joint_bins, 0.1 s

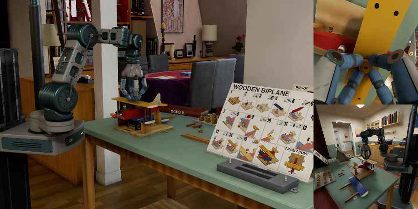R joints 43 -105 21 82 -1 77 -146, 375 252 168, 0 0 -100, -87 -48 0, 20, tips 0 -19 157, 19 0 157, 0 20 157, -19 0 157. Torso joints 553. Base. Camera 850 -1364 470, -21 96 -20, 98 22 0

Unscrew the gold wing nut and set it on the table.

127 129 127 128 128 128 120 8 128 128 128 128 128 128 128 128 128 128 128 128 128 128 128 128
